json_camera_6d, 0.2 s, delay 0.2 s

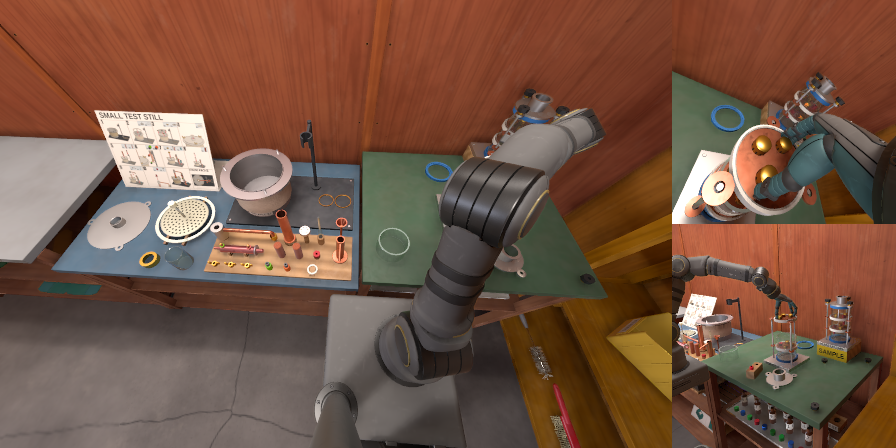R 456 -160 613, -7 46 88, 53 -73 42, 68, tips 13 -1 105, 18 81 107, 3 79 105. Base. Camera 667, 0 -54 -84
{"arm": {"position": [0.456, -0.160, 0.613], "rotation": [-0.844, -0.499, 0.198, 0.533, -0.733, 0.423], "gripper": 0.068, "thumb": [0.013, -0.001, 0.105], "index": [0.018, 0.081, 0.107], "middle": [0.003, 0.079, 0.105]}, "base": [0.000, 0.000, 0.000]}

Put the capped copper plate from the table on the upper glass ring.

{"arm": {"position": [0.456, -0.157, 0.617], "rotation": [-0.843, -0.500, 0.198, 0.533, -0.733, 0.422], "gripper": 0.054, "thumb": [0.013, 0.013, 0.106], "index": [0.017, 0.076, 0.108], "middle": [0.005, 0.070, 0.106]}, "base": [0.000, 0.000, 0.000]}
